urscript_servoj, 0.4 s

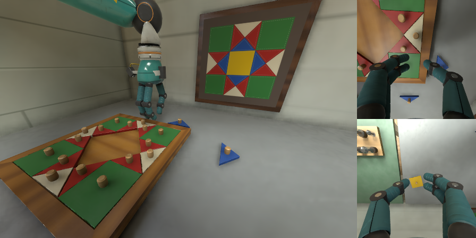R joints 90 114 -51 103 113 -105 -75, 374 -478 304, -1 -1 -100, -5 100 -1, 29, tips 0 -23 146, 12 23 147, -12 22 147. L joints 105 79 -92 112 -86 71 57, 466 262 74, 1 0 -100, 100 2 1, 28, tips 0 23 146, 12 -23 147, -12 -22 147. Torso joints 422. Base. Camera 184 41 208, 82 40 -41, 44 -90 0
servoj([1.5789, 1.9938, -0.8841, 1.7918, 1.9667, -1.8276, -1.3032]) # right
rq_move(197) # right
set_thumb([0.000, -0.023, 0.146]) # right
set_index([0.012, 0.023, 0.147]) # right
set_middle([-0.012, 0.022, 0.147]) # right
servoj([1.8394, 1.3704, -1.6054, 1.9585, -1.4993, 1.2464, 0.9876]) # left
rq_move(198) # left
set_thumb([0.000, 0.023, 0.146]) # left
set_index([0.012, -0.023, 0.147]) # left
set_middle([-0.012, -0.022, 0.147]) # left
set_torso([0.422])
set_base([0.000, 0.000, 0.0000])

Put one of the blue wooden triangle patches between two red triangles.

rq_move(196) # right
servoj([1.8700, 1.1333, -1.6038, 1.6590, -1.4534, 1.2733, 0.9612]) # left
rq_move(196) # left
set_middle([-0.012, -0.023, 0.147]) # left
